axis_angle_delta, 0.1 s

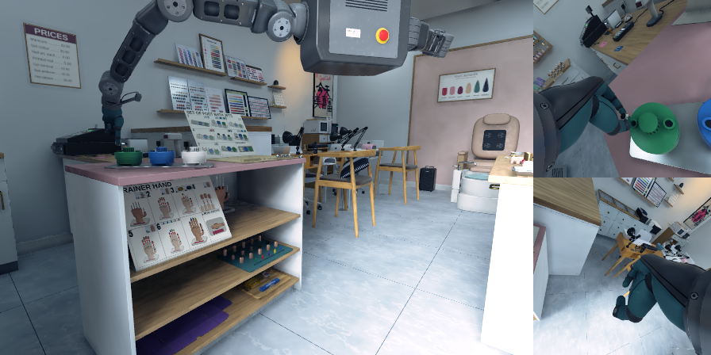R 544 -333 1260, 1 0 -100, 100 -1 1, 11, tips 17 29 107, 17 65 108, 7 44 74, -10 40 66. L 275 824 902, 0 2 -100, -95 -33 -1, 6, tips 15 -31 124, 16 -61 126, 7 -44 66, -10 -42 59. Base. Camera -900 531 916, 96 -25 -15, -25 -97 0

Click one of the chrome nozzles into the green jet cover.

right position: 0.0 0.0 0.0; gripper: 1.1; thumb: 0.0 -0.1 0.0; index: 0.0 0.0 0.0; middle: 0.0 0.0 0.0; ring: 0.0 0.0 -0.1
left position: -0.4 -0.3 -0.7; rotation: 0.60 -0.80 -0.01 0.9; gripper: 0.0; thumb: 0.1 -0.5 -0.1; index: 0.1 0.6 -0.1; middle: 0.0 0.0 0.0; ring: 0.0 0.0 0.0
base: 0.0 0.0 0.0
